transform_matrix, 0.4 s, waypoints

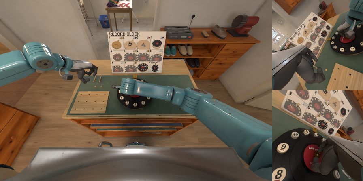R 470 4 38, 1 1 -100, 90 -45 0, 10, tips 17 29 106, 18 64 108, 7 44 63. L 466 246 176, 0 0 -100, -87 49 0, 15, tips 17 -26 106, 17 -68 108, 6 -44 74. Base. Head 0 55. Camera 121 0 551, 57 0 -82, 0 -100 0
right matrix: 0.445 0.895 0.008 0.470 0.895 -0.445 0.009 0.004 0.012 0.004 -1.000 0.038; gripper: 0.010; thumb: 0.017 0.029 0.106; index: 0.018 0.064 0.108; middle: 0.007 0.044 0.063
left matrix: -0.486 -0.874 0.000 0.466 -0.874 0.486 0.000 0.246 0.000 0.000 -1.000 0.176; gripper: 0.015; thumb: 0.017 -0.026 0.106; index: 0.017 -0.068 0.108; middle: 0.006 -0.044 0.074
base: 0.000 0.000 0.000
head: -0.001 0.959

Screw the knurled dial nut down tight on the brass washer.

right matrix: 0.302 0.953 0.002 0.472 0.953 -0.302 0.003 0.003 0.004 0.000 -1.000 0.037; gripper: 0.009; thumb: 0.017 0.028 0.106; index: 0.018 0.065 0.108
left matrix: -0.477 -0.879 -0.002 0.466 -0.879 0.477 -0.003 0.246 0.003 0.000 -1.000 0.176; thumb: 0.018 -0.026 0.106
head: -0.004 0.960
